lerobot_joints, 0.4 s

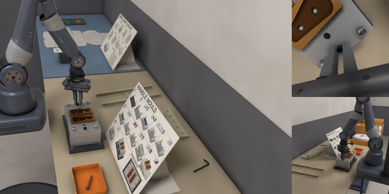R joints -4 26 125 0 29 121, 326 18 107, 0 0 -100, -89 46 0, 12. Torso joints 595. Base. Camera 159 -1294 899, 32 81 -49, 94 -32 7
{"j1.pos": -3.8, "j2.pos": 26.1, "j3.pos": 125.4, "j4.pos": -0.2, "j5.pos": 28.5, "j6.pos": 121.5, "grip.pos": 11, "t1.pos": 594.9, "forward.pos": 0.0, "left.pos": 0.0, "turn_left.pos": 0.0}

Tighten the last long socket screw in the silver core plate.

{"j1.pos": -3.7, "j2.pos": 26.1, "j3.pos": 125.6, "j4.pos": -0.4, "j5.pos": 28.2, "j6.pos": 159.6, "grip.pos": 24, "t1.pos": 594.9, "forward.pos": 0.0, "left.pos": 0.0, "turn_left.pos": 0.0}
